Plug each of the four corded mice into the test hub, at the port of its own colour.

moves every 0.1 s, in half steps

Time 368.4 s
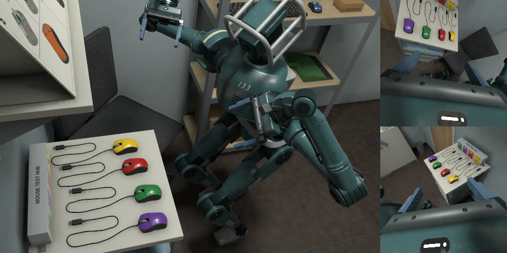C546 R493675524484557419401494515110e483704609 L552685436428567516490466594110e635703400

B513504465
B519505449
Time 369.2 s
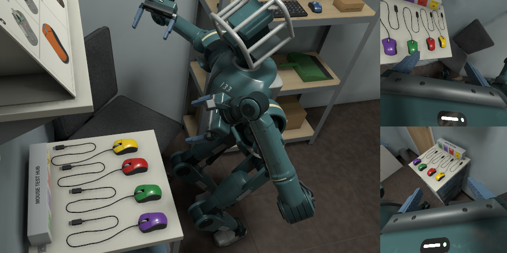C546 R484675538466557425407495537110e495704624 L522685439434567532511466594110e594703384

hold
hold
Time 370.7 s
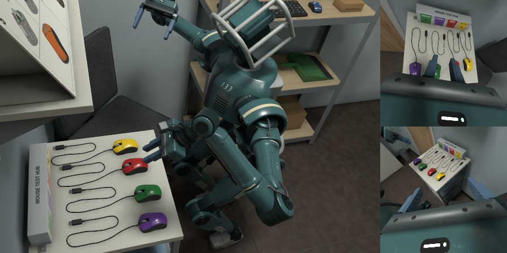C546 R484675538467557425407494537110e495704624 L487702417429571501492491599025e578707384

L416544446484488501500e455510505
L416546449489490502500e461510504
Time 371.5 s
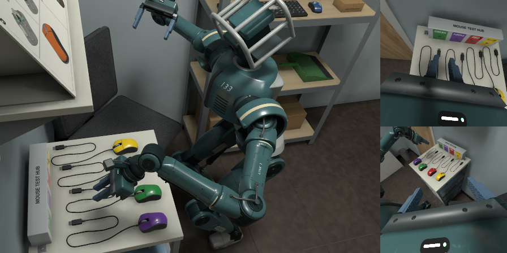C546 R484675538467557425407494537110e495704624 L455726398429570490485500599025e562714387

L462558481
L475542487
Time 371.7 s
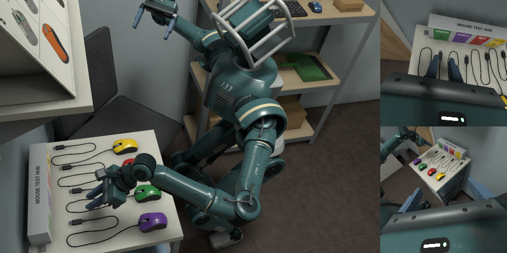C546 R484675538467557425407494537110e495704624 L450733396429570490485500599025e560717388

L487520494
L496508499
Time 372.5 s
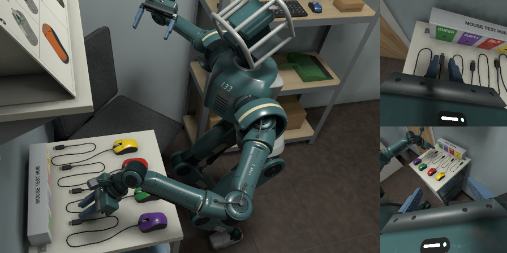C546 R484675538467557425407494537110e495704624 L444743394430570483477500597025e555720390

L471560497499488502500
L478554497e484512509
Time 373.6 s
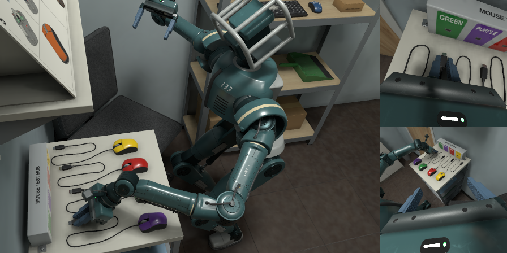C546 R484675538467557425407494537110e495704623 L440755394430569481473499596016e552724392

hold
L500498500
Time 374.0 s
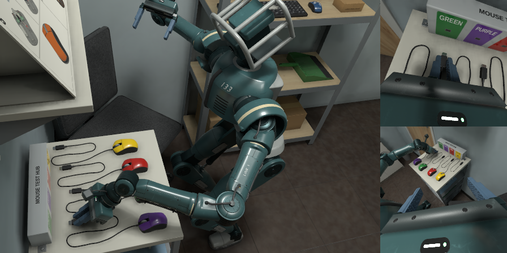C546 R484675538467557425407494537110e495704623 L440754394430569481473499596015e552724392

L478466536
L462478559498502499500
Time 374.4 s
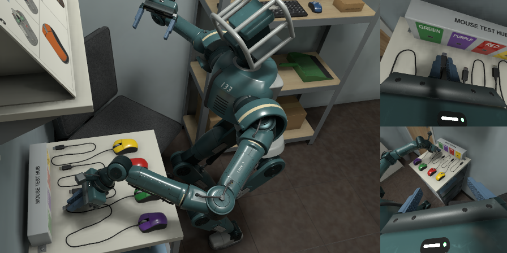C546 R484675538467557425407494537110e495704623 L432749405430569481473500596015e543723397

L452502537
L463502515
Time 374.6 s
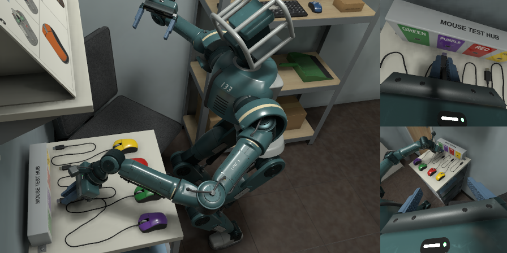C546 R484675538467557425407494537110e495704623 L427749409431569481473500596015e537723401

L479500502
L493500500500502500500
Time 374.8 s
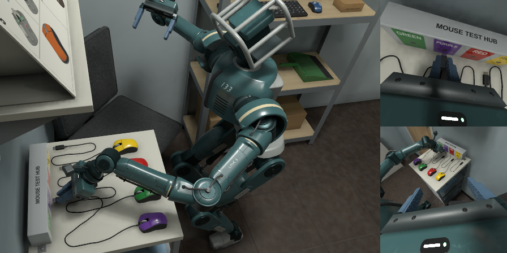C546 R484675538467557425407494537110e495704623 L424749410430569481473500596015e535723402

hold
hold
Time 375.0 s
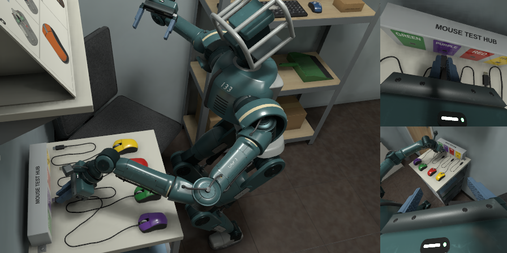C546 R484675538467557425407494537110e495704623 L424749410430569481474500597015e535723402

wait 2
L498502499
L494502498
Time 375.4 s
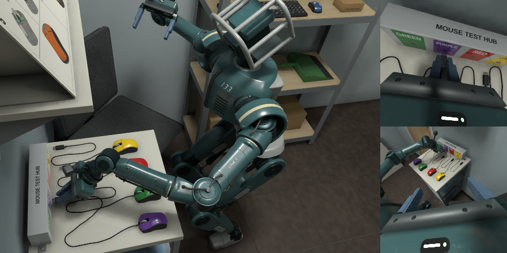C546 R484675538467557425407494537110e495704623 L424749409430569481474500597015e535723402

L490500498501500503500
L485498497
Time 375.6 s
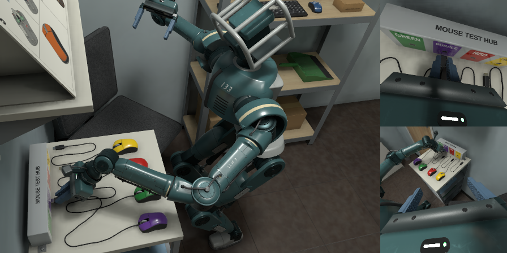C546 R484675538467557425407494537110e495704623 L423749409430569481474500597015e534723403

L483500496500500500500
L482500495
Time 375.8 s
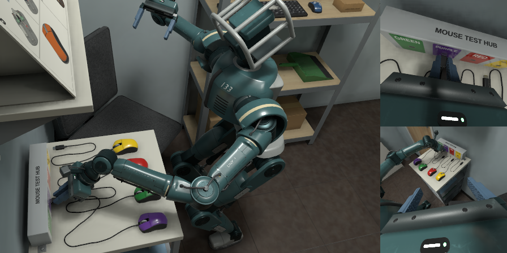C546 R485675538467557425407494537110e495704623 L422749409430569481474500597015e533723404

L482500495
L480502494
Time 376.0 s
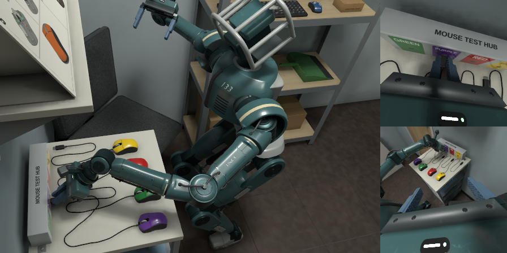C546 R485675538467557425407494537110e495704623 L421749409431570482474500597015e532723405

L483502496
hold
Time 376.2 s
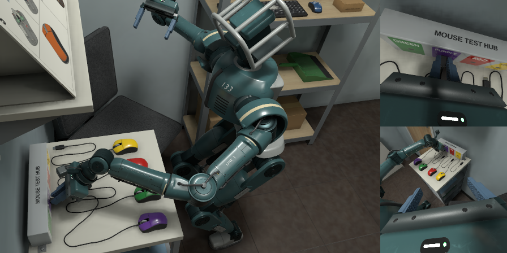C546 R485675538466557425407494537110e495704623 L421749408431570481474500597015e531722406

L494502498
L503502499
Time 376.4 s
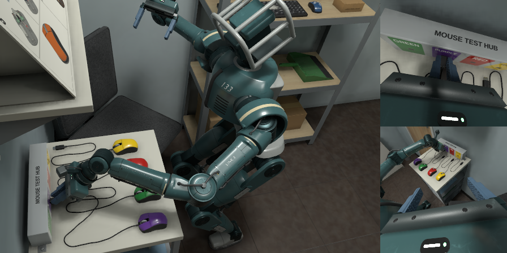C546 R485675538467557425407494537110e495704623 L421749408431570481474500597015e531722405

L503502502
L503500502
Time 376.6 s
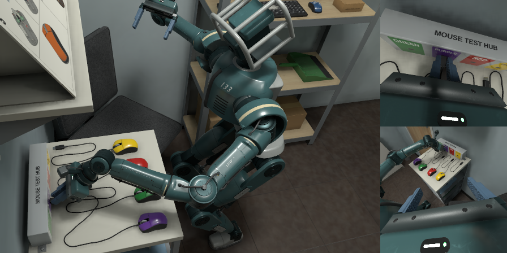C546 R484675538467557425407494537110e495704623 L421749408430569481474500597015e532723405

hold
hold
L502500501500500500510
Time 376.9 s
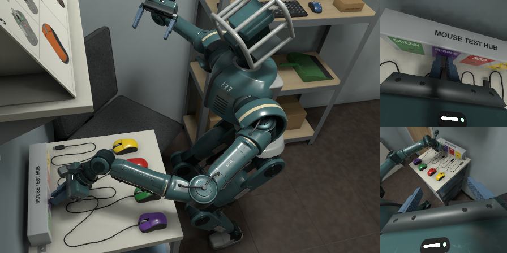C546 R484675538467557425407494537110e495704623 L421749408430569481474500597015e532723405

hold
hold
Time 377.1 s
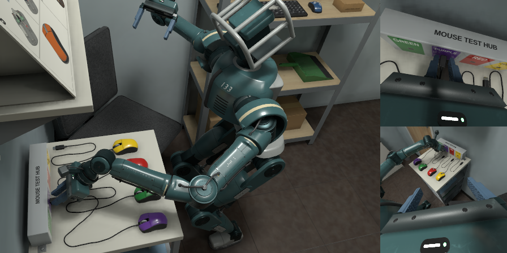C546 R484675538467557425407494537110e495704623 L421749409430568481474500597025e532723405

hold
L504492501
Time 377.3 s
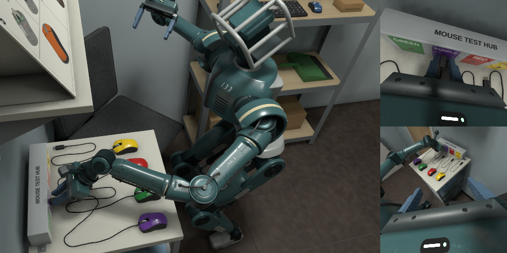C546 R484675538467557425407494537110e495704623 L421749409430569481474500597025e532723404

L509474504
L524466514500502500500
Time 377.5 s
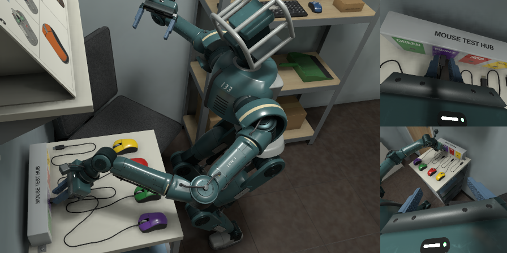C546 R484675538467557425407494537110e495704623 L422746409430568481474500597025e533722404

L544470531
L561484542501504498500
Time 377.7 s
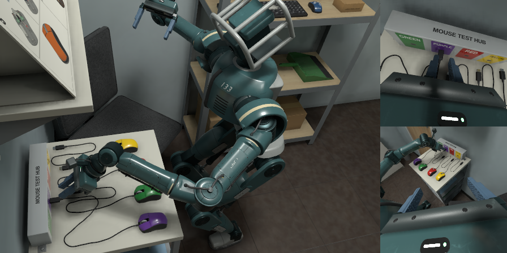C546 R484675538467557425407494537110e495704623 L428743413429568482475500597025e536721401

L566498548
L557506544501504498500
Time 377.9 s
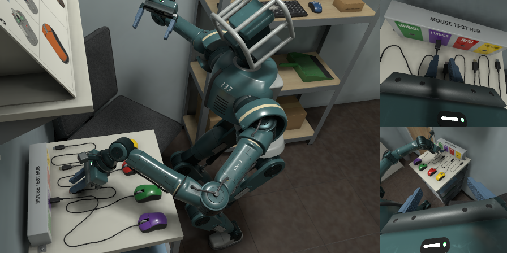C546 R484675538467557425407494537110e495704623 L435743418429569483476500597025e540722398

L542508534
L527504521
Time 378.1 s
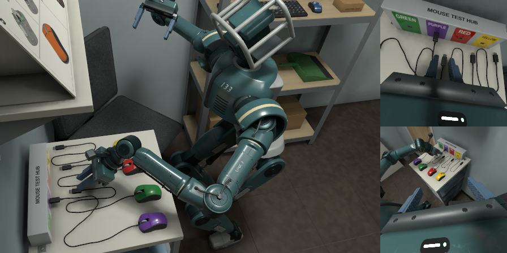C546 R484675538467557425407494537110e495704623 L439744421429569484477500597025e542723397

L511502508
hold
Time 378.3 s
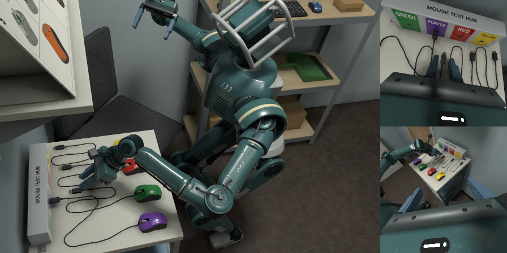C546 R484675538467557425407494537110e495704623 L440744422429569484477500597025e543723396

L500502500
hold
L494508501
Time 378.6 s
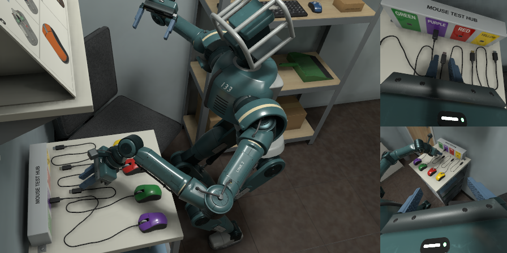C546 R484675538467557425407494537110e495704623 L440744422430569484477500597025e543723396

L484520501500502500500
L477532501e490504508
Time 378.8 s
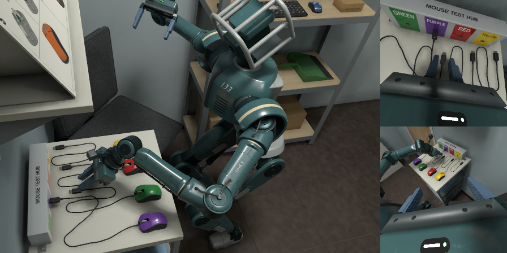C546 R484675538467557425407494537110e495704623 L438746422430569484478500597025e542724397

L474540499500502500500
L478540500500502500500
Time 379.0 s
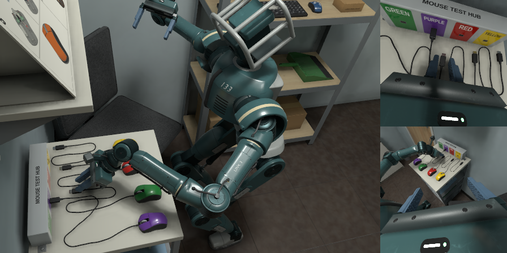C546 R484675538467557425407494537110e495704623 L435750422429569484478500598025e541724398

L488536499
L496522499
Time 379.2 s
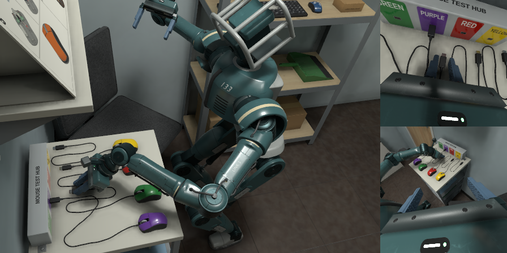C546 R484675538467557425407494537110e495704623 L434754422430569485479500598025e540726399

hold
hold
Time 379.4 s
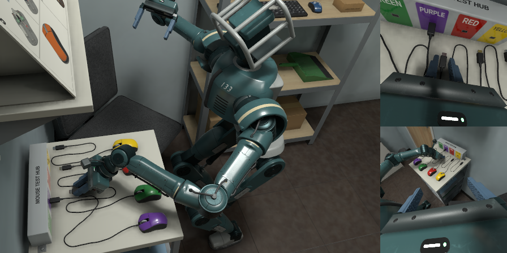C546 R484675538467557425407494537110e495704623 L434755422430569485479500598025e540726399

L500500500
hold
L500500500500500500475
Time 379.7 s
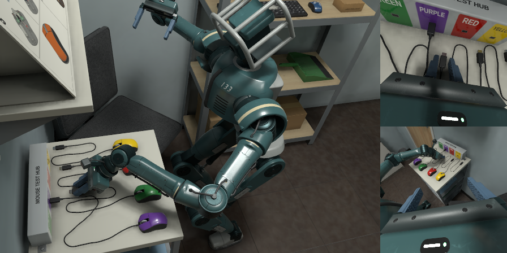C546 R484675538467557425407494537110e495704623 L434755422430569485479500598025e540726399

hold
hold
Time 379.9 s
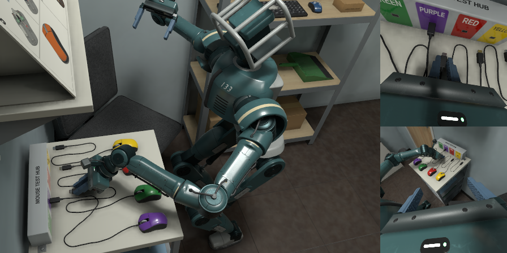C546 R484675538467557425407494537110e495704623 L434755422430569485479500598015e540726399

hold
L500490500
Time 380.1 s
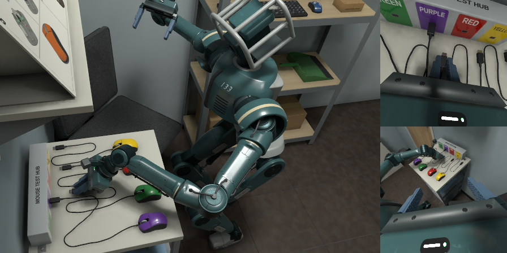C546 R484675538467557425407494537110e495704623 L434755422430569485479500598015e540726399

L500472500
L500454493
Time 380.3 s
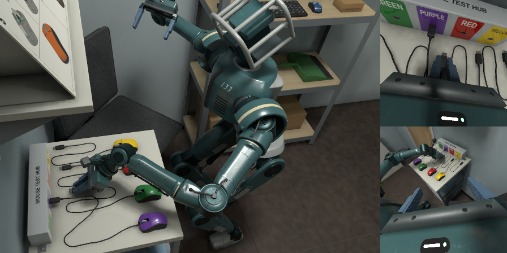C546 R484675538467557425407494537110e495704623 L434753422430569485479500598015e540725399

L501442481500498500500
L499450456
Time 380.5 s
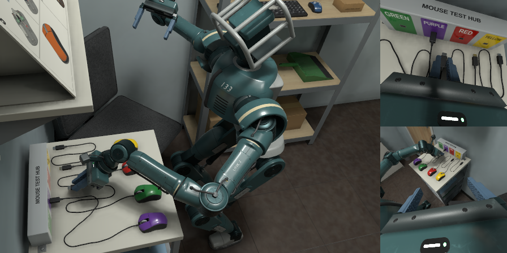C546 R484675538467557425407494537110e495704623 L434747420430569485478500598015e540723398

L495472426500498500500
L493492405500496500500
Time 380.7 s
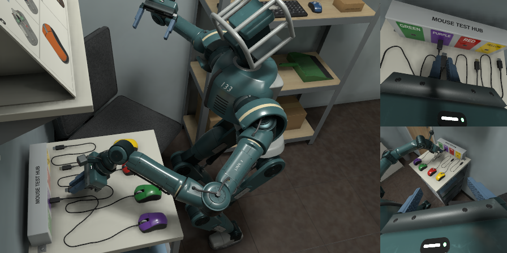C546 R484675538467557425407494537110e495704623 L434743413430570484477500597015e541721397

L489498400500496500500
L491506408499496502500
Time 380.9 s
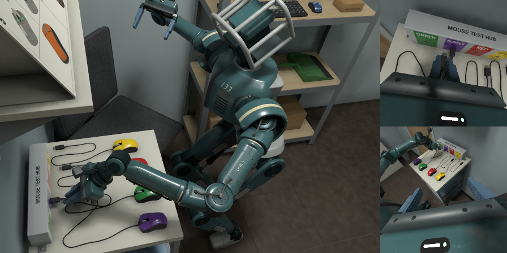C546 R484675538467557425407494537110e495704623 L432743402430570483476499597015e543721396

L492520424499496502500
L491530450
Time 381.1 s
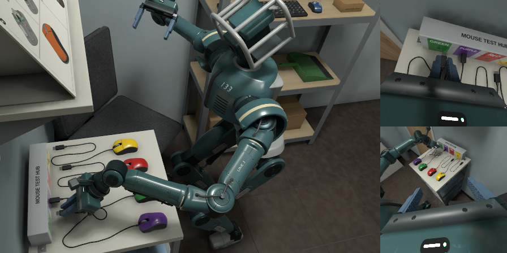C546 R484675538467557425407494537110e495704623 L432745393430569482475500597015e543721396

L488532475
L489522495
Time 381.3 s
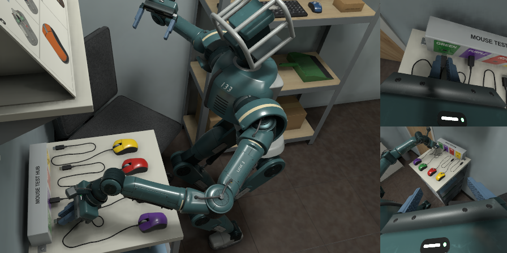C546 R484675538467557425407494537110e495704623 L430748390430569482475499597015e543722396

L494510498
hold
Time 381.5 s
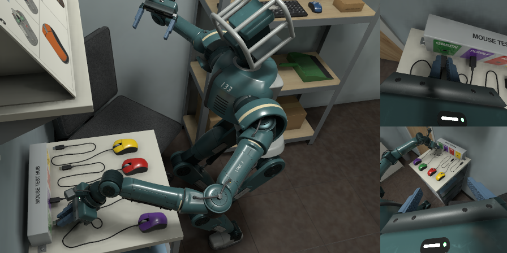C546 R484675538467557425407494537110e495704623 L429750390430569482474500597015e542723397

L500500500
hold
L499500502
L496500499
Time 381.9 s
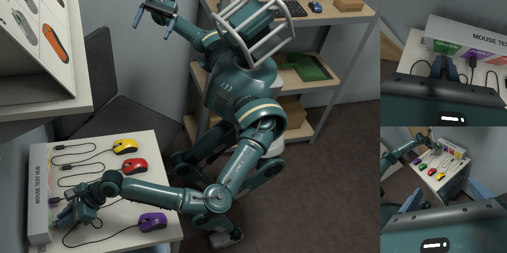C546 R484675538467557425407494537110e495704623 L429750390430569482474500597015e542723397

L490500498
L485500497
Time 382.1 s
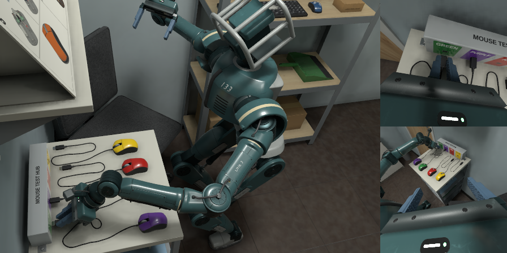C546 R484675538467557425407494537110e495704623 L428750390430569482474500597015e541723398

L485498497
L485500494
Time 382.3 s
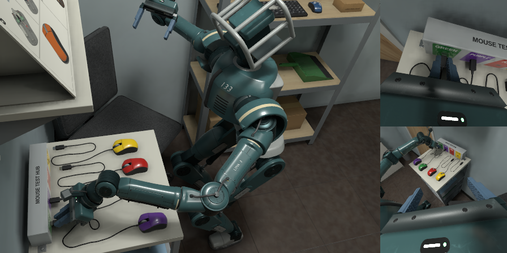C546 R485675538467557425407494537110e495704623 L427750390431570482474500597015e540722399

L482500495
L479500495
